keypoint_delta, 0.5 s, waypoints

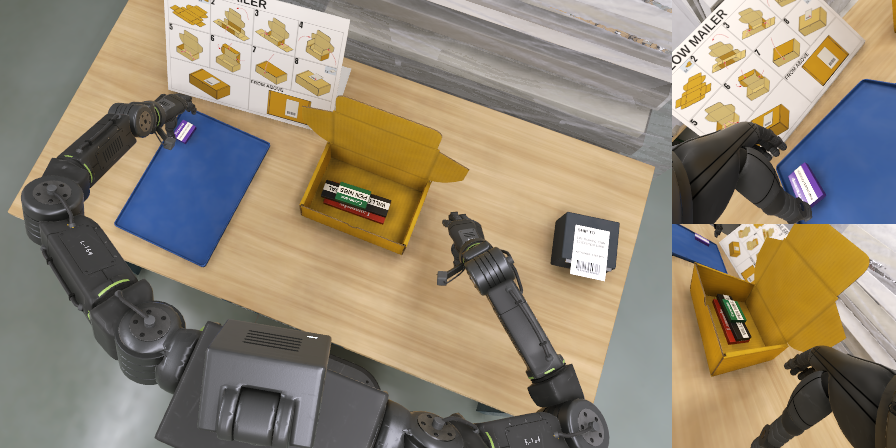R 256 1226 312, 0 100 0, -15 0 99, 81, tips 13 -11 103, 18 89 104, 3 90 106, -11 90 103, -23 85 87. L -348 1301 622, 0 100 0, -49 0 -87, 67, tips 12 1 104, 18 -79 106, 3 -79 106, -11 -79 102, -23 -77 91. Base. Camera 2165, 1 96 28, 100 -1 0

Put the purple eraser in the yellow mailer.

R500500500t500500500i500500500m500500500r500500500l499503498 L504553499502499505497499497t500500500i500501500m500500500r500500500l500497499 B500500500
